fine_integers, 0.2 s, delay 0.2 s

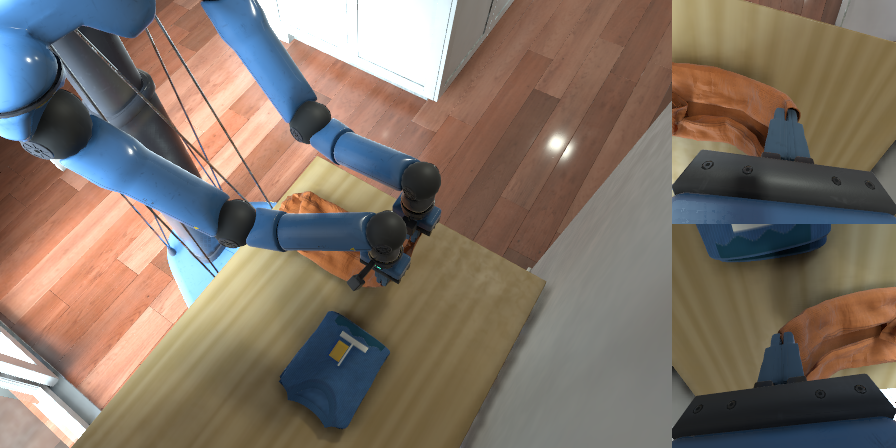R 617 -48 122, 3 0 -100, -100 8 -3, 3. L 628 81 123, 3 0 -100, 100 -7 3, 3. Base. Camera 757 -416 1135, -26 38 -89, 87 49 -5
61719,-4759,12209,-21238,22919,-325,278,62754,8089,12345,22831,21285,270,254,0,0,0

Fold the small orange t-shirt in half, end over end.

61703,-4762,12212,-21239,22915,-337,143,62756,8084,12446,22828,21286,270,23,10,0,-1
